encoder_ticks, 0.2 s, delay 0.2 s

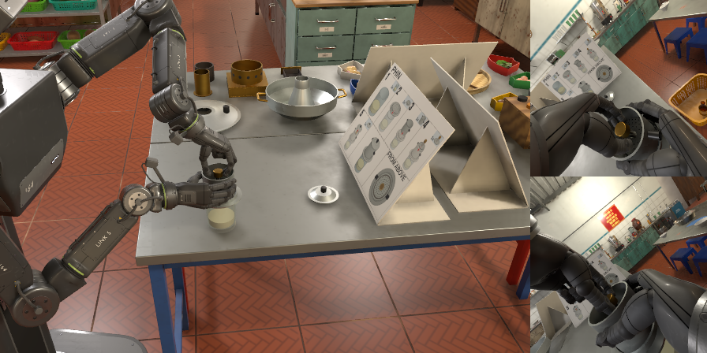R joints 10 -1 -45 114 -24 -42 112, 481 133 141, 41 90 -12, 91 -41 0, 72, tips 13 -3 104, 17 81 105, 3 81 105, -11 80 102, -23 78 90. L joints 125 36 -126 125 69 -71 108, 479 135 159, -2 -1 -100, -96 -29 2, 27, tips 12 -19 105, 20 -59 105, 6 -59 105, -8 -34 54, -18 -32 48. Torso joints 682. Base. Camera 726 -898 836, -11 83 -55, 99 13 0
2157,2036,1534,3347,1775,1576,3321,72,13,-3,104,17,81,105,3,81,105,-11,80,102,-23,78,90,3469,2456,616,3471,2829,1241,3282,27,12,-19,105,20,-59,105,6,-59,105,-8,-34,54,-18,-32,48,682,0,0,2048

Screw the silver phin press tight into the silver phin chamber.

2158,2035,1533,3345,1776,1575,3321,57,11,26,104,16,67,106,3,73,105,-11,75,103,-23,78,90,3544,2158,480,3242,3268,1124,3743,27,12,-19,105,20,-59,105,6,-58,105,-8,-34,55,-18,-32,49,682,0,0,2048
